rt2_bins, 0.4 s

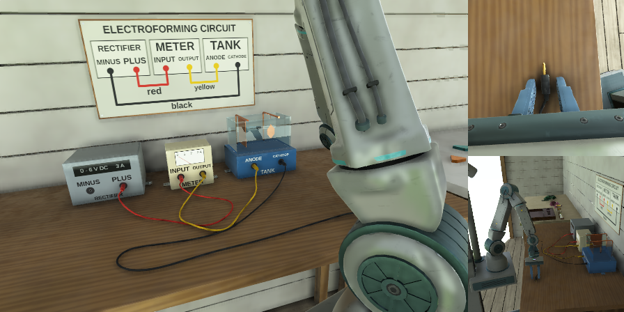R 273 -269 18, -10 -44 -89, -98 21 0, 30. Base. Camera -65 273 347, 84 -45 -31, -48 -87 -5

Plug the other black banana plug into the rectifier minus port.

0 128 128 125 128 128 128 186 128 128 128
